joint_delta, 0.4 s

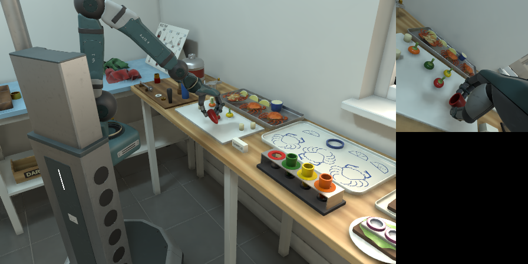R joints 42 -1 140 -1 -2, 381 -272 78, 5 -7 -100, 75 -65 8, 29, tips 15 23 124, 24 67 125, 6 66 125. Torso joints 475. Base. Camera -632 -863 605, 74 48 -46, 53 -85 -4

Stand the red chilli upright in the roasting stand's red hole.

R574490504456615485t500505499i500498500m500497499 B500500500
